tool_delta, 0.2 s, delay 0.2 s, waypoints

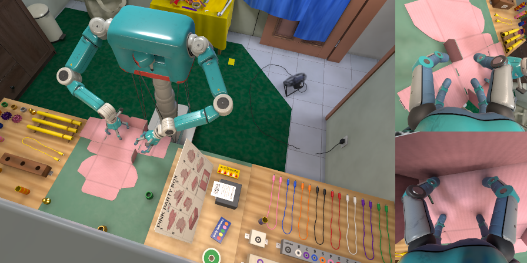R -469 1239 657, 0 100 -1, 35 -1 -94, 99, tips 0 -56 123, 56 0 123, 0 56 123, -55 0 123. L -290 1143 518, -73 66 -17, -64 -76 -16, 64, tips 0 39 123, 38 0 123, 0 -39 124, -38 0 123. Base. Camera 1253, 1 88 47, 100 -1 0

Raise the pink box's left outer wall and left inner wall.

R498496509501501500499t500500500i506500500m500500500r491500500 L476428452498494505486t500496499i494500499m500505499r506500499 B500500500
